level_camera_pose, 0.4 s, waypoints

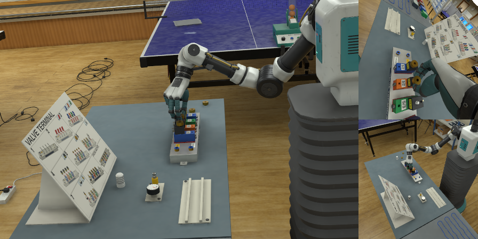R -53 683 1796, 0 100 0, -55 0 -83, 18, tips 13 31 124, 23 63 125, 5 63 125, -10 43 56, -22 42 51. Base. Camera 795, -3 36 93, 100 9 0
R487671699500600500445500417018t500500500i500500500m500500500r500500500l500500500 B500500500

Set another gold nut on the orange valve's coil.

R487671699500600500405500468003t504519493i498490497m500491496
